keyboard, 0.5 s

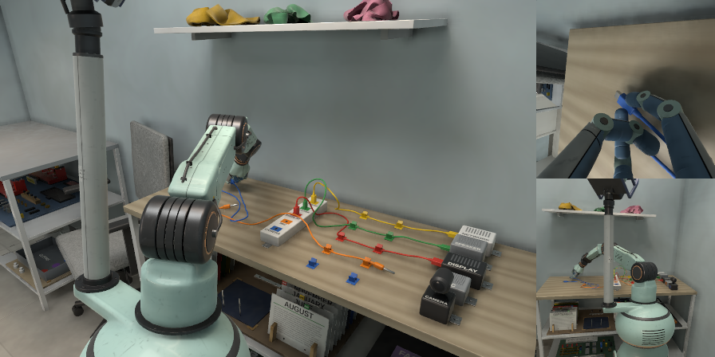R -166 587 1453, -33 76 56, 38 65 -66, 19, tips 0 28 103, 13 1 146, -12 0 146. Base. Camera 622, -1 37 93, 100 3 0

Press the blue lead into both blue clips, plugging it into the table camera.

> d3 f16 s1 x15
